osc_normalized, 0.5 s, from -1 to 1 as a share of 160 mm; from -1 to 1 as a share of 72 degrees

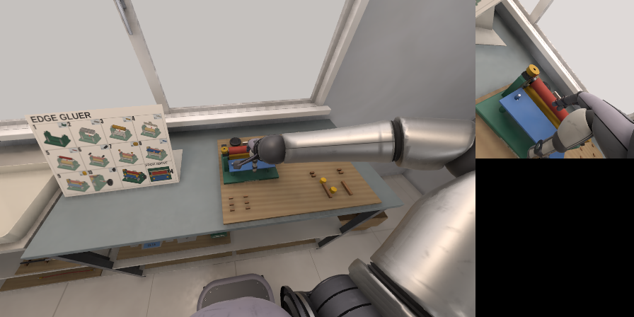R 487 -117 909, 12 1 -99, 99 0 12, 75, tips 13 -5 104, 20 82 107, 5 83 105, -9 34 55. Base. Head -8 49. Camera 128 -13 1331, 65 -10 -75, -15 -99 0

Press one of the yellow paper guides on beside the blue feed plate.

[-0.109, -0.472, 0.097, -0.013, 0.031, 0.382, 0.10, 0.001, 0.094, 0.002, -0.002, -0.083, 0.002, 0.000, -0.063, 0.001, 0.000, 0.000, 0.000, 0.000, 0.000, 0.000, 0.000, 0.000]
